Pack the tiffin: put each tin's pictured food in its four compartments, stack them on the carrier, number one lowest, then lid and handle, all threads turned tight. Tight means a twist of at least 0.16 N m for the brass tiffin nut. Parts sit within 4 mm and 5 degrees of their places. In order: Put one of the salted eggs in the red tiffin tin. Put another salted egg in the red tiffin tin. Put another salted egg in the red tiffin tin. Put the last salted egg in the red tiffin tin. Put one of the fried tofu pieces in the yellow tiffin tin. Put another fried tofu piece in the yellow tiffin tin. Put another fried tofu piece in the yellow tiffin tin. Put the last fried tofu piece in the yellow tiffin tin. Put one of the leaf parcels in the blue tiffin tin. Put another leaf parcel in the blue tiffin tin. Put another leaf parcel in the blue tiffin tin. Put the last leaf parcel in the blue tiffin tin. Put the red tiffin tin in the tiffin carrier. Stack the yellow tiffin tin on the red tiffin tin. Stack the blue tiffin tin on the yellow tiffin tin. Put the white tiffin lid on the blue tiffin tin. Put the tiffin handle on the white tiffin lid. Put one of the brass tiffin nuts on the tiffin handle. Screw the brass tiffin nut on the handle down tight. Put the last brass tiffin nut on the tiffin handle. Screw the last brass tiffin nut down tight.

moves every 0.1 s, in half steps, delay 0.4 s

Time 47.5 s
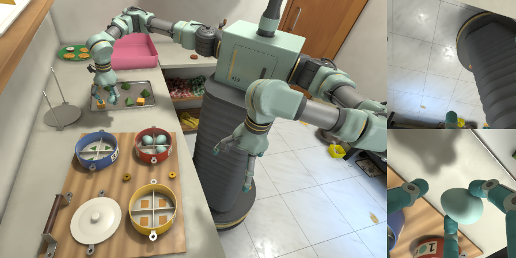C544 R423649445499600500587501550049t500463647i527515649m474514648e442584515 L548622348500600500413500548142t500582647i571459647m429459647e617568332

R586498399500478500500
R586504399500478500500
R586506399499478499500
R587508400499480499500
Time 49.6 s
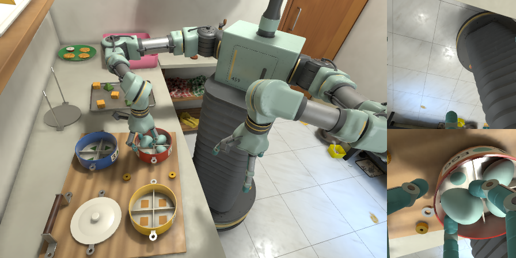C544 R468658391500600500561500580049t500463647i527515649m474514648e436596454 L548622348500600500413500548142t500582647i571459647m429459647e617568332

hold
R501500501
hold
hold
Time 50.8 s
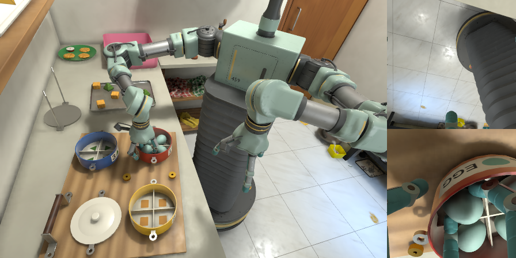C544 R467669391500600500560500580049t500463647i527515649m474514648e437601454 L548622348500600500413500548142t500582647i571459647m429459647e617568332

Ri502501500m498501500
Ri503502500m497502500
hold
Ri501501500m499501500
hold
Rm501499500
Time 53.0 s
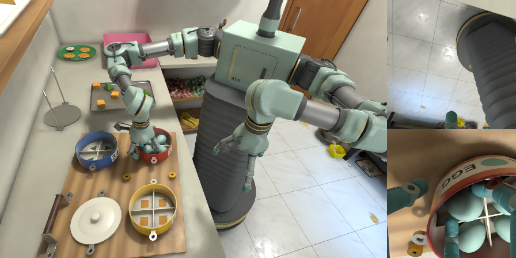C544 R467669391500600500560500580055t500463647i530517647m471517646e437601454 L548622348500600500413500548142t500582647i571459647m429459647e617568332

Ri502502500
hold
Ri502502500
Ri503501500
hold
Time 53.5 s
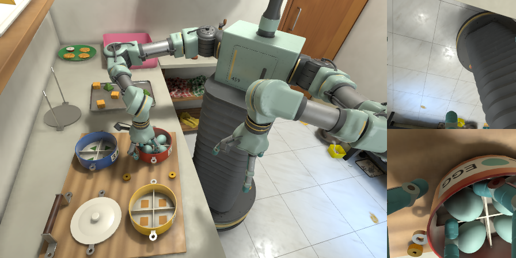C544 R467668391500600500560500580058t500463647i531518647m468519647e437601454 L548622348500600500413500548142t500582647i571459647m429459647e617568332

hold
Ri501500500
R501494501i500499500
R501486501i498499500
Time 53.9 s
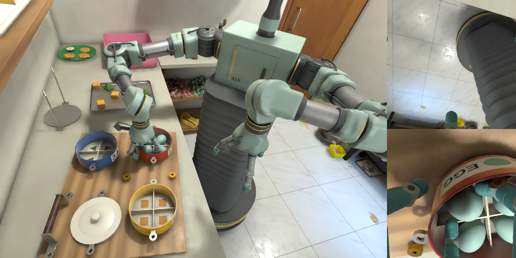C544 R467668391500600500560500580059t500463647i533519647m468519646e437601454 L548622348500600500413500548142t500582647i571459647m429459647e617568332

R501468501
R500444503i499500500
R493428515
R481424532500502500500
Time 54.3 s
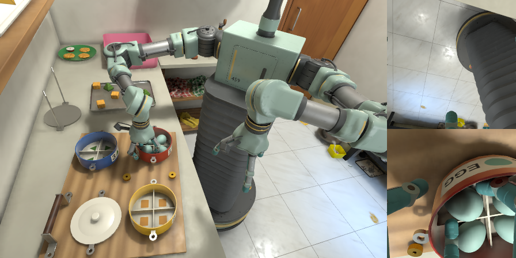C544 R467668391500600500560500580060t500463647i534519647m468519646e437600454 L548622348500600500413500548142t500582647i571459647m429459647e617568332

R465436556
R447454578500504500500
R434472596500504500500
R428482604500504500500
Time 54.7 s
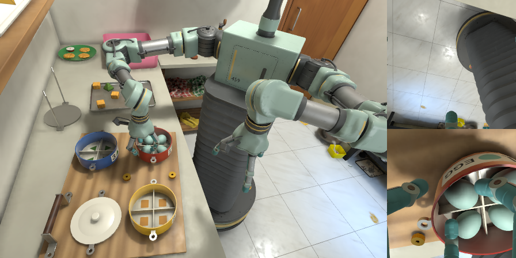C544 R467660392500600500560500580059t500463647i532518647m468519646e436596455 L548622348500600500413500548142t500582647i571459647m429459647e617568332

R427486609500504500500
R427488609501504501500
R427490609501504501500
R427492609500504500500
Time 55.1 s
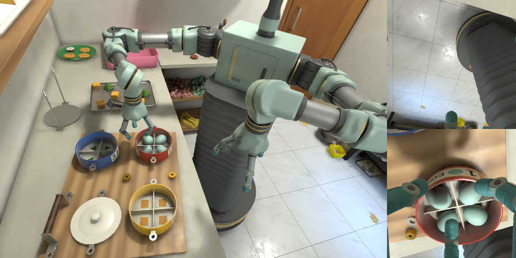C544 R458651404500600500562500578059t500463647i532519647m468519646e433590470 L548622348500600500413500548142t500582647i571459647m429459647e617568332

R425494607500504500500
R425496607500504500500
R427498609501504501500
R427498609501506501500
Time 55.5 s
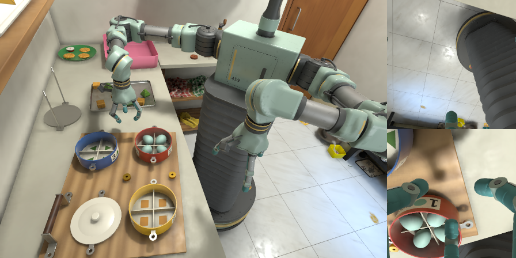C544 R443650427500600500564500577059t500463647i532519647m468519646e436586500 L548622348500600500413500549142t500582647i571459647m429459647e617568332

R427498609
R427498609500504500500
R425498610500504500500e533494555
R427498609500506500500e529500545
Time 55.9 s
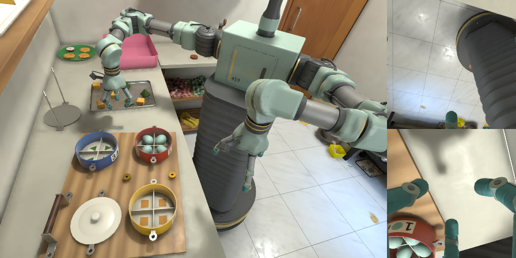C544 R430649444500600500566500575059t500463647i532519647m468519646e441584514 L548622348500600500413500548142t500582647i571459647m429459647e617568332

R425500607
R427502609501504501500
R427504609501504501500
R427506609500504503500
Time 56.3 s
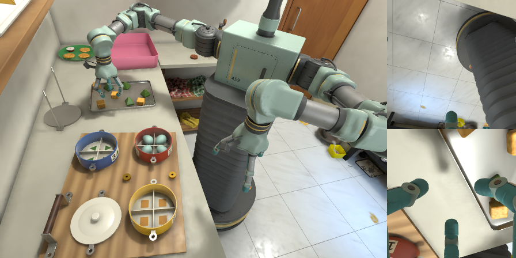C544 R415650466500600500568500573059t500463647i532519647m468519646e450582529 L548622348500600500413500548142t500582647i571459647m429459647e617568332

R425508607500504503500
R425508607500504503500
R430508603501504501500e483512483
R436506595501504501500
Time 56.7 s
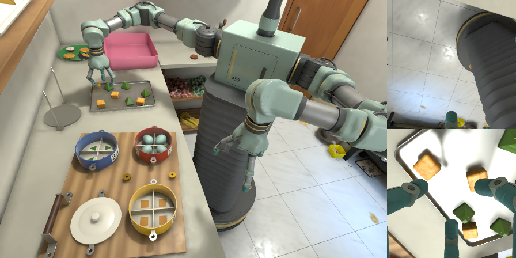C544 R401651486501600500570500571059t500463647i532519647m468519646e453581533 L548622348500600500413500548142t500582647i571459647m429459647e617568332

R447504578
R462502559501502501500
R478500535
R491498517
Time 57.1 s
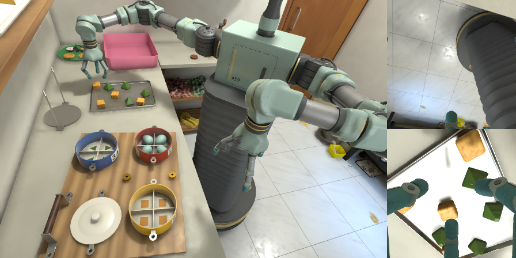C544 R389653503500600500572500569059t500463647i532519647m468519646e453581532 L548622348500600500413500548142t500582647i571459647m429459647e617568332

hold
hold
hold
hold
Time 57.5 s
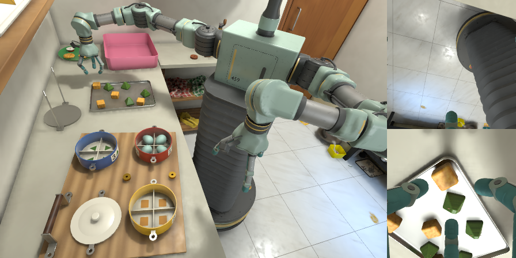C544 R380654515500600500573500568059t500463647i532519647m468519646e449583527 L548622348500600500413500548142t500582647i571459647m429459647e617568332

R503514500500502500500t500501500i499500500
R504534499t500504499i495497499m505497499
R503560497t500502500i498499500m501499500
R503574497t500504499i496498499m504498499
R503572500t500499500i501501500m499501500
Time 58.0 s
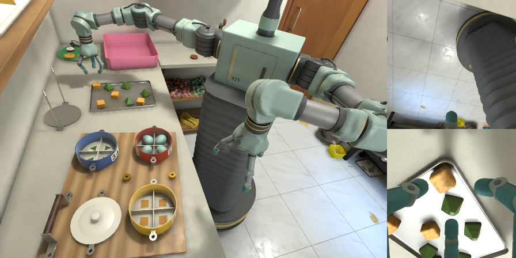C544 R380654516500600500573500568059t500463647i532519647m468519646e449583527 L548622348500600500413500548142t500582647i571459647m429459647e617568332

R503558500
R503538503m498501501
R503522500
hold
